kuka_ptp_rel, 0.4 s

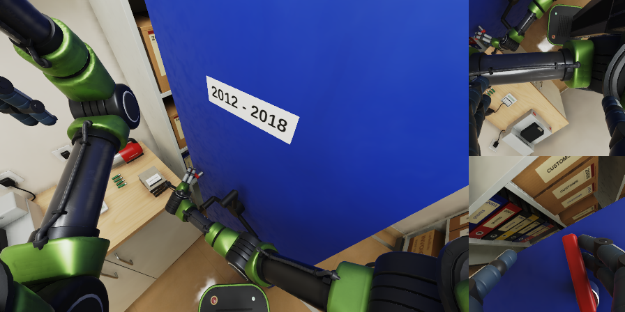R joints -51 31 54 -34 -50 89, 646 221 473, 98 -15 -16, 8 -48 88, 71, tips 0 -44 145, 12 43 147, -12 45 147. L joints 7 92 121 5 107 -4, 231 251 1079, 0 0 -100, -100 0 0, 126, tips 0 75 145, 12 -74 147, -12 -74 147. Torso joints 761. Camera 113 -1 1205, 67 -2 -74, -3 -100 0

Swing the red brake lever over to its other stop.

R: PTP_REL {A1 -1.56, A2 -0.47, A3 3.11, A4 0.23, A5 -3.03, A6 -0.20}
R: GRIP(117.3)
R: SET_thumb({thumb_x 0.0, thumb_y -25.8, thumb_z 0.9})
R: SET_index({index_x 0.0, index_y 31.7, index_z -0.7})
R: SET_middle({middle_x 0.0, middle_y 27.8, middle_z -0.9})
L: PTP_REL {A1 -0.21, A2 0.12, A3 0.07, A4 -0.12, A5 -0.16, A6 0.12}
